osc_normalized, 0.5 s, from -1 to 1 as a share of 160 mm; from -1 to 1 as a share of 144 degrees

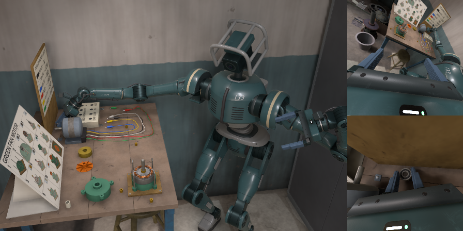R 557 -746 35, 66 -30 -69, -44 -90 -4, 31. L 346 343 301, 39 -81 -43, -72 -56 40, 110. Base. Camera 1396 634 973, -69 -51 -51, -60 80 0

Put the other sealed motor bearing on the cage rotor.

[-0.058, 0.023, 0.059, 0.000, 0.000, 0.000, 0.60, 0.000, 0.000, 0.000, 0.000, 0.000, 0.000, -1.00, 0.000, 0.000, 0.000]
